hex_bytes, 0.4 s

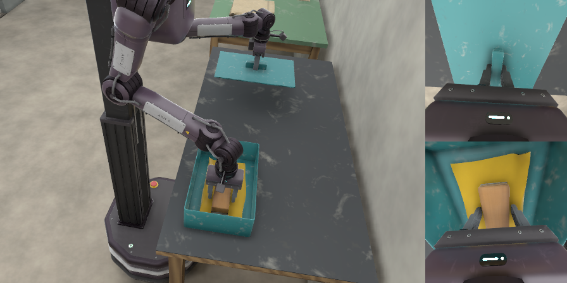R 95 932 727, -1 100 0, -99 -1 13, 65. L 242 802 1338, 0 100 0, -13 0 -99, 20. Base. Camera 964, 5 69 73, 100 -7 0

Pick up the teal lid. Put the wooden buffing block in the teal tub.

7FD7FC786800800800533800800800800800800FFF800800800
